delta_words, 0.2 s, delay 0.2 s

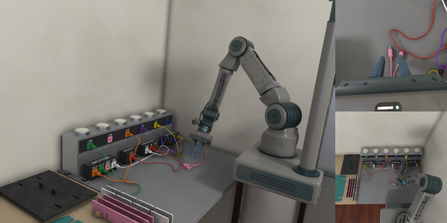R 166 502 1304, -35 87 -35, -71 -1 70, 30. Camera 573, 2 22 98, 100 -8 0

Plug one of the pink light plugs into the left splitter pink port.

R left 7 down 23 near 8 cw 2 close 10
